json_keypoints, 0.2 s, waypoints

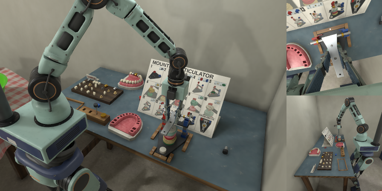R 311 -400 984, 1 -1 -100, 2 -100 1, 28. Base. Camera -387 -623 1586, 73 39 -56, 47 -88 1
{"arm": {"points": [309.7, -399.0, 1104.5, 310.2, -375.8, 984.3, 310.9, -424.3, 984.7]}, "base": [0.0, 0.0, 0.000]}

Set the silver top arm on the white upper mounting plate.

{"arm": {"points": [311.1, -399.7, 1100.2, 311.9, -380.9, 980.1, 312.1, -419.7, 980.3]}, "base": [-0.2, -0.2, 0.000]}
